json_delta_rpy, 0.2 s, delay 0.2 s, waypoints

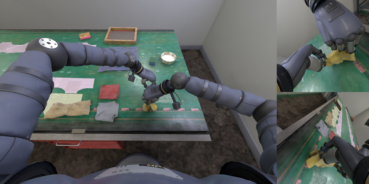R 438 -62 948, 12 2 -99, -1 100 2, 0, tips 15 40 123, 23 53 125, 5 50 125, -10 43 56, -22 42 51. L 543 -60 949, -3 -2 -100, 2 100 -2, 0, tips 16 -41 123, 24 -56 126, 5 -55 125, -10 -43 56, -22 -42 51. Base. Head 0 55. Camera 122 0 1500, 57 0 -82, 0 -100 0

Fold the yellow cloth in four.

{"right": {"position": {"x": 10.0, "y": 25.0, "z": -5.0}, "rotation": {"roll": -0.1, "pitch": -0.1, "yaw": -0.3}, "thumb": {"thumb_x": 2.0, "thumb_y": 17.1, "thumb_z": -7.0}, "index": {"index_x": -1.8, "index_y": -9.7, "index_z": -4.7}, "middle": {"middle_x": 0.3, "middle_y": -9.4, "middle_z": -5.1}, "ring": {"ring_x": -0.1, "ring_y": 0.1, "ring_z": -0.1}, "little": {"little_x": 0.8, "little_y": -1.0, "little_z": 0.8}}, "left": {"position": {"x": 5.0, "y": 20.0, "z": -10.0}, "rotation": {"roll": 0.0, "pitch": 0.6, "yaw": -0.2}, "thumb": {"thumb_x": 2.0, "thumb_y": -17.1, "thumb_z": -7.1}, "index": {"index_x": -3.0, "index_y": 10.7, "index_z": -4.5}, "middle": {"middle_x": 0.2, "middle_y": 7.9, "middle_z": -4.7}, "ring": {"ring_x": -0.1, "ring_y": -0.1, "ring_z": -0.2}, "little": {"little_x": 0.4, "little_y": 0.9, "little_z": 0.6}}, "head": {"pan": -0.3, "tilt": 0.0}}
